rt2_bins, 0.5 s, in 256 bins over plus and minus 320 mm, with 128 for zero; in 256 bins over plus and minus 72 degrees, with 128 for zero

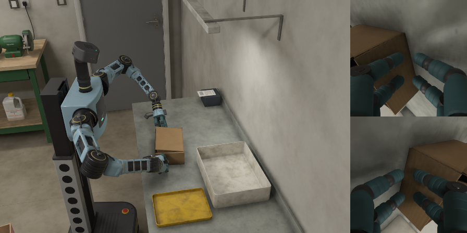R 431 -159 39, 17 77 -62, -24 64 73, 11, tips 19 -14 131, 19 14 131, -19 14 131, -19 -14 131. L 421 147 37, 21 -75 -63, 21 66 -72, 12, tips 19 14 131, 19 -14 131, -19 -14 131, -19 14 131. Base. Camera 522 -1576 1222, -1 85 -53, 100 0 -2

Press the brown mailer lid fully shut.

0 128 134 128 128 128 129 230 128 128 128 128 128 128 128 128 128 128 128 128 128 122 128 128 128 129 228 128 128 128 128 128 128 128 128 128 128 128 128 128 128 128
